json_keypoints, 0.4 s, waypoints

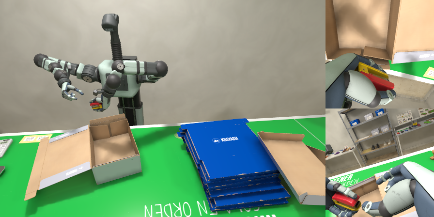R 460 -92 307, 15 92 -37, 98 -17 -5, 25, tips 12 13 104, 13 65 105, 5 37 62, -9 34 56. L 474 -13 260, -17 -93 -31, 0 -32 95, 28, tips 13 -18 104, 18 -59 106, 3 -59 105, -11 -53 102. Base. Camera 1287 440 766, -85 -9 -53, -10 99 -1
{"right": {"points": [442.6, -202.5, 351.4, 437.7, -88.5, 307.9, 482.4, -96.5, 305.8], "thumb": [12.3, 12.9, 104.3], "index": [12.7, 65.2, 105.2], "middle": [5.1, 36.7, 62.1], "ring": [-8.6, 33.9, 55.6]}, "left": {"points": [494.4, 99.5, 297.8, 473.9, -20.3, 283.3, 473.8, -5.0, 237.4], "thumb": [13.2, -18.1, 104.3], "index": [17.9, -58.7, 105.6], "middle": [3.2, -59.4, 105.4], "ring": [-10.6, -53.4, 101.9]}, "base": [0.0, 0.0, 0.000]}

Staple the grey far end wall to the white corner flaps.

{"right": {"points": [438.8, -210.1, 351.8, 433.9, -95.9, 308.7, 478.7, -103.8, 306.7], "thumb": [12.4, 12.7, 104.3], "middle": [5.1, 36.7, 62.2], "ring": [-8.6, 33.9, 55.7]}, "left": {"points": [490.5, 91.9, 300.0, 470.1, -25.4, 277.7, 470.1, -14.6, 246.1], "thumb": [13.9, -27.5, 102.4], "index": [17.7, -52.7, 104.4], "middle": [3.3, -55.6, 104.5], "ring": [-10.7, -53.3, 101.9]}, "base": [-46.9, -91.3, 0.079]}
